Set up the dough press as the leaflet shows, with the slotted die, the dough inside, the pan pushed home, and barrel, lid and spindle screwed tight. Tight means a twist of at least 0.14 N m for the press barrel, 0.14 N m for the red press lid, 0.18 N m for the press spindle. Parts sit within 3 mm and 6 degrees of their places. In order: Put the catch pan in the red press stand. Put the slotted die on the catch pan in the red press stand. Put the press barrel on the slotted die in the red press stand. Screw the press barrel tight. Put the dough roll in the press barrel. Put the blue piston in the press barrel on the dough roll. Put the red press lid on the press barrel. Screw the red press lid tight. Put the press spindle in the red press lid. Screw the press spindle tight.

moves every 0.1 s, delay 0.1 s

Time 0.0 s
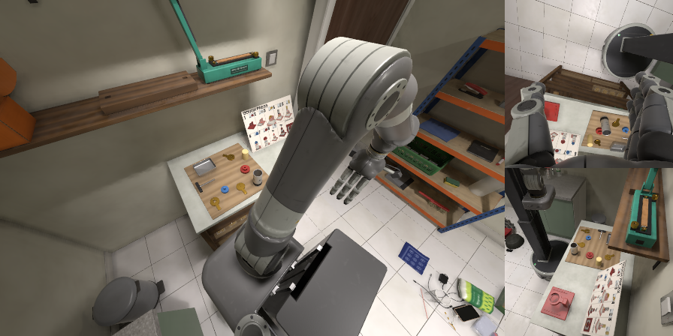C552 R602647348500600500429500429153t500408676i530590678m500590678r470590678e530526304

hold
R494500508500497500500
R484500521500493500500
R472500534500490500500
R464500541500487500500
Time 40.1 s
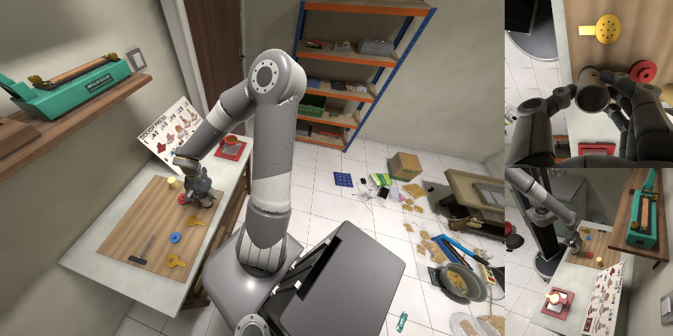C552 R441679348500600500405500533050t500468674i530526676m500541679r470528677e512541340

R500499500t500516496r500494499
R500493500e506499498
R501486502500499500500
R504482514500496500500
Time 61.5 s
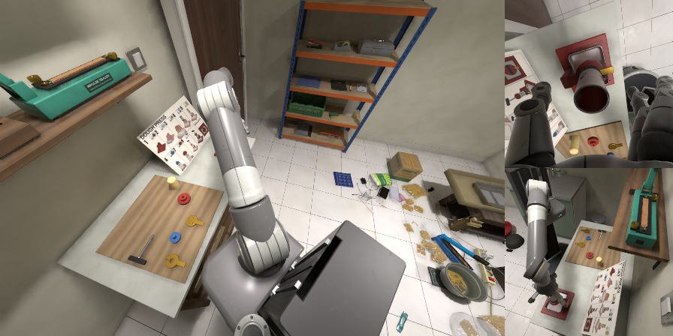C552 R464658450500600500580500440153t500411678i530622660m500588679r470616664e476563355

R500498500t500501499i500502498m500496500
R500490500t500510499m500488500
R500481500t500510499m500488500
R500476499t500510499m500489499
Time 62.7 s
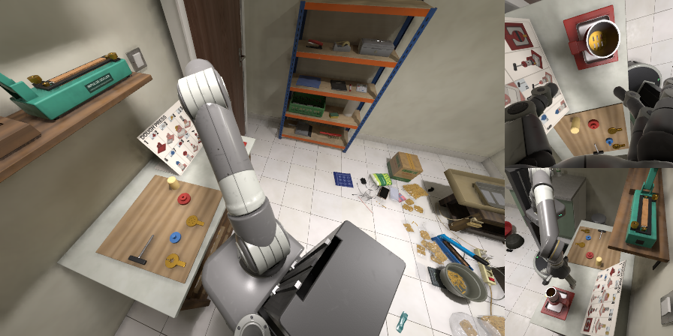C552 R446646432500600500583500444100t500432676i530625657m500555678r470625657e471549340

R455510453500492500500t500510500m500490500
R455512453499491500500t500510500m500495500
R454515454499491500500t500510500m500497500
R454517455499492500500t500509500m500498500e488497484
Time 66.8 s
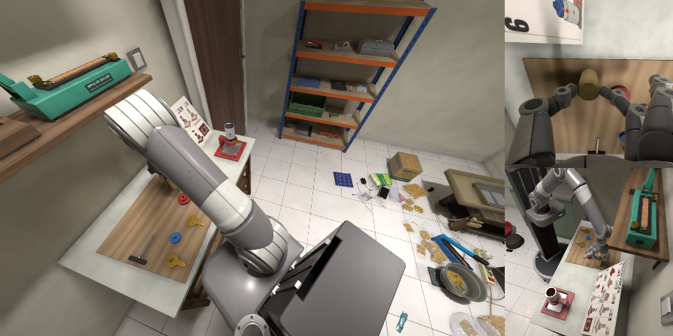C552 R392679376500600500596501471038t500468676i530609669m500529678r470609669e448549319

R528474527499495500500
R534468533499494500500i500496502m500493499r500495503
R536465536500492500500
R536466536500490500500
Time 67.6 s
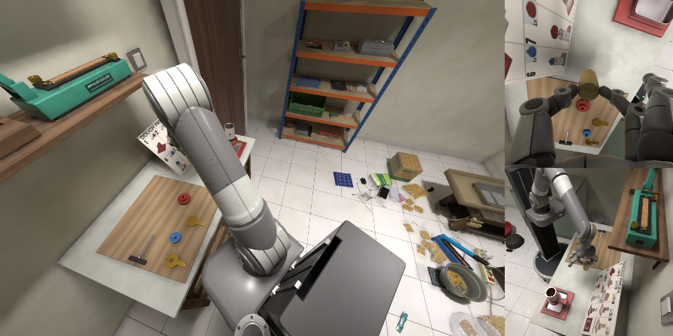C552 R418653403499600500600501494037t500469676i530601673m500528678r470604672e465542326

R538469537500485500500
R538470538500485500500
R539472539500487500500
R539474539500488500500e518510522
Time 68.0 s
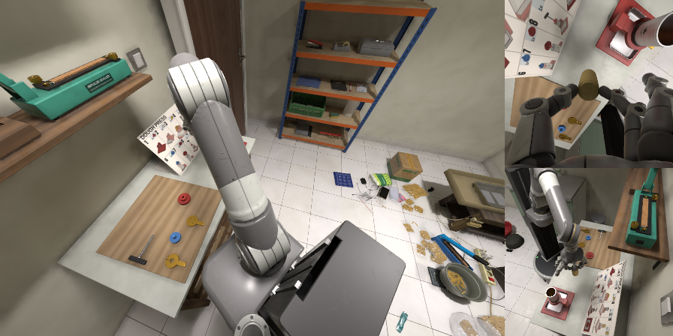C552 R435639420499600500598501518036t500469676i530600673m500528678r470603673e474542332

R540477540500490499500e517513525
R541480541500491499500
R538489538500493500500
R535497534500495500500
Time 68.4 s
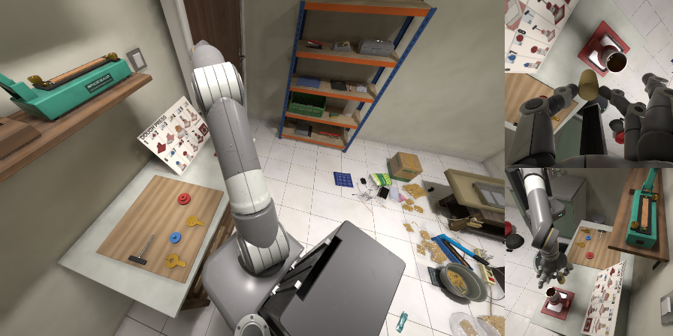C552 R455628440499600500594501535036t500469676i530600673m500528678r470603673e482550346

R525503525500497500500
R515506515501498500500
R506504506
hold
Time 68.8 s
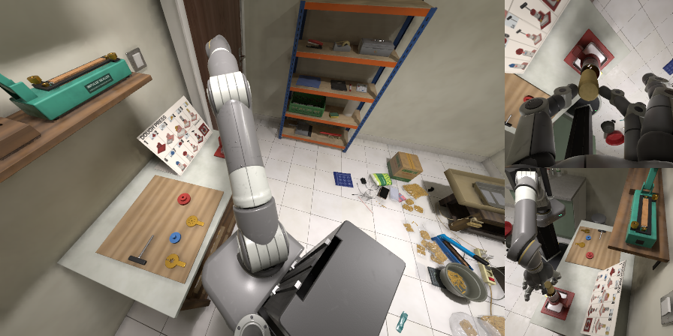C552 R465630449499600500592501539036t500469676i530600673m500528678r470603673e485556352

R500499500
hold
R500501500
R500506500
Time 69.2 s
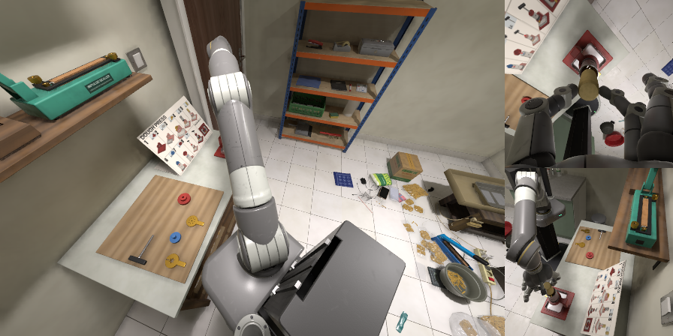C552 R465630449499600500592501539036t500469676i530600673m500528678r470603673e485555352

R499511500
R499512500500500501500
R499510500
R501512499
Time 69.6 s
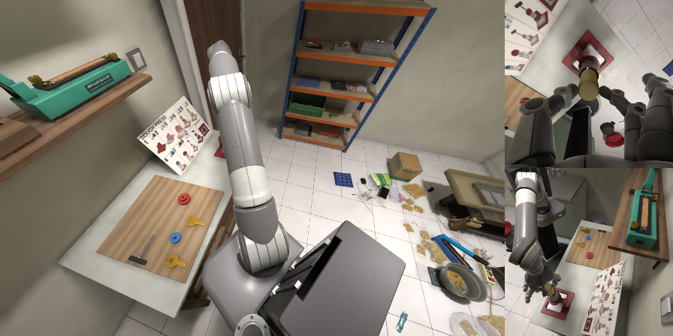C552 R464634449499600500592501539036t500469676i530600673m500528678r470603673e485556353

R500516499
R499519500
R500521500
R500519500
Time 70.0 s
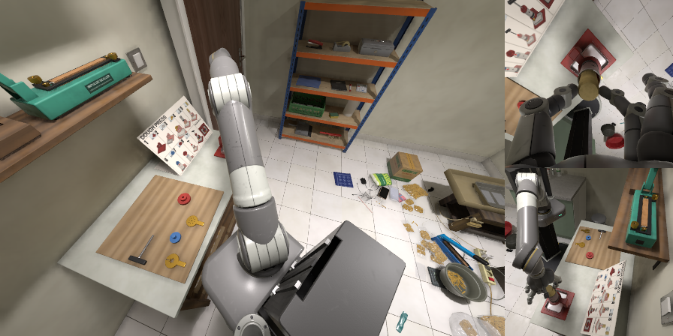C552 R464643449499600500592501539036t500469676i530600673m500528678r470603673e484557354

R500515500
R500508500
hold
hold
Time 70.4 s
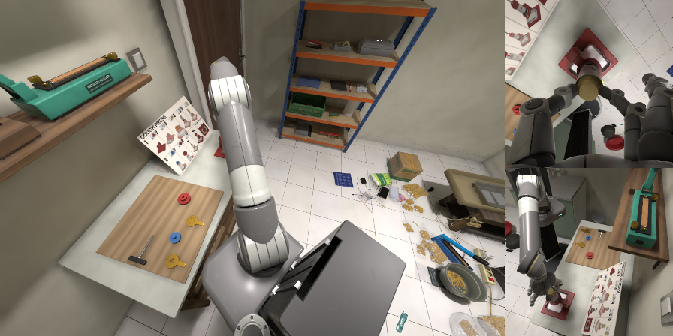C552 R464648449499600500592501539036t500469676i530600673m500528678r470603673e484558354

hold
Rm500494499r500499500
Rt500501500m500498500
Rt500499500m500501500r500501500
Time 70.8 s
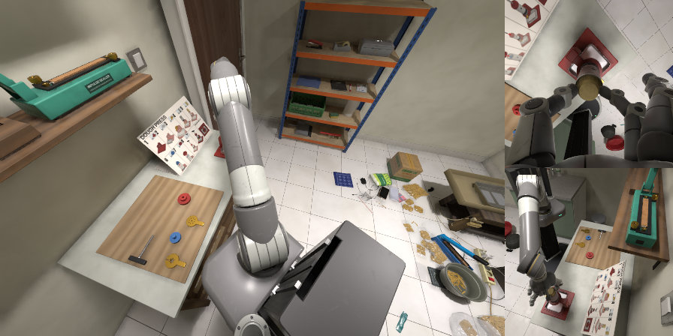C552 R464648449499600500592501539036t500469676i530600673m500528678r470602673e484558354

Rt500498500m500502500r500501500
Rt500496500m500503500
Rt500493500i500507496m500508500r500506496
Ri500516491r500513491
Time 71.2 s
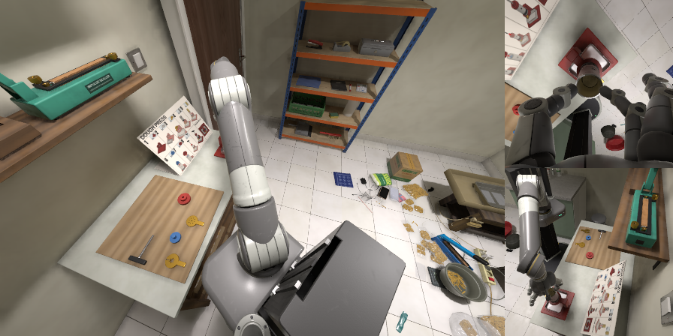C552 R464648449499600500592501539043t500465676i530601673m500532678r470604672e484558354

Ri500519488r500514490
Ri500516489r500515489
Ri500510492r500511492
Ri500506495r500507494
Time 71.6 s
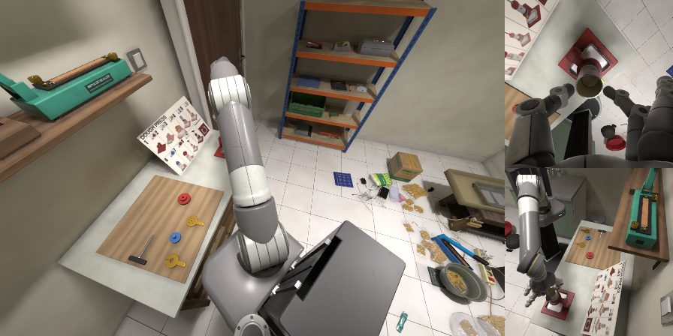C552 R464648449499600500592501539053t500461676i530620661m500537678r470619661e484558354

Ri500503497
Ri500502498r500502498
Rr500503497
Rr500503497
Rt500504500m500495500r500504496
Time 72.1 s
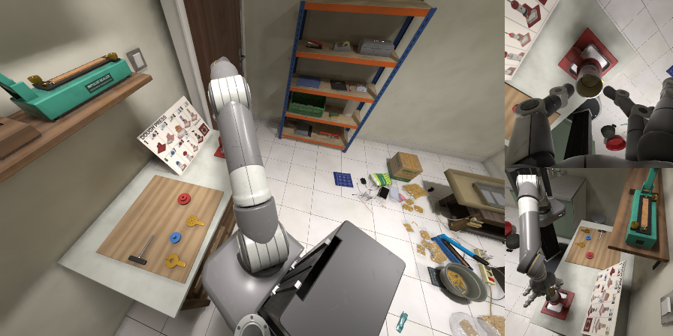C552 R464648449499600500592501539053t500461676i530624657m500537678r470621661e484558354

R499495498t500505500m500494500
R498490494t500505500
R493491480t500505500m500494500
R486496464t500505500m500494500
